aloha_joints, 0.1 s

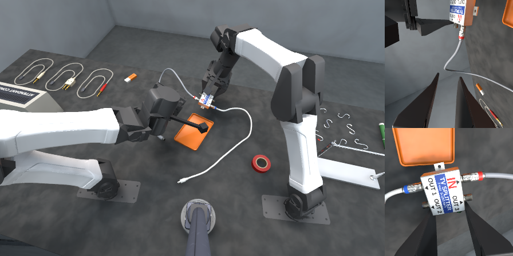R joints 31 41 57 68 79 46, 432 -2 95, 11 28 -95, 22 93 30, 44. L joints 54 -26 146 -1 140 82, 338 88 165, 95 -1 -31, -26 51 -82, 30. Camera -89 7 633, 55 6 -83, 10 -99 0
[0.948, -0.457, 2.544, -0.019, 2.444, 1.438, 0.40, 0.544, 0.712, 0.995, 1.184, 1.385, 0.810, 0.59]

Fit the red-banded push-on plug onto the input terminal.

[0.814, -0.643, 2.574, 0.112, 2.299, 1.296, 0.40, 0.590, 0.807, 0.897, 1.234, 1.422, 0.841, 0.45]
